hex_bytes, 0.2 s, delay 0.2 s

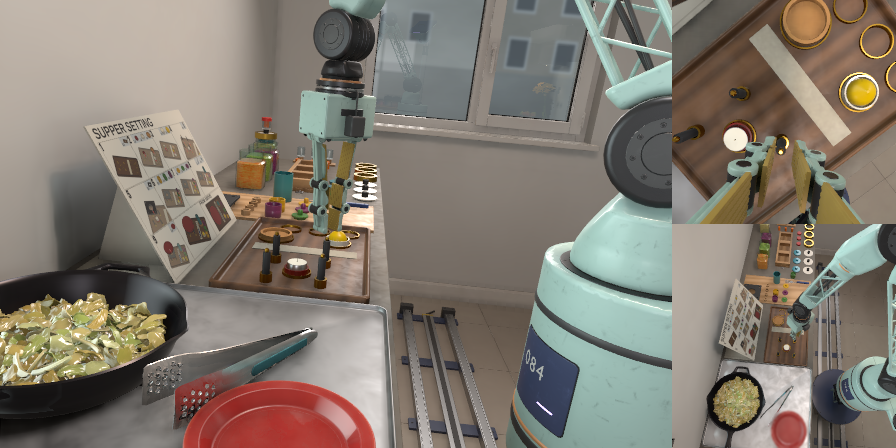R 9 278 972, 0 100 0, 77 0 64, 23. Base. Camera 385, 2 28 96, 100 -9 0

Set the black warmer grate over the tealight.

A0A92C7DA8007F58D8A74800800800
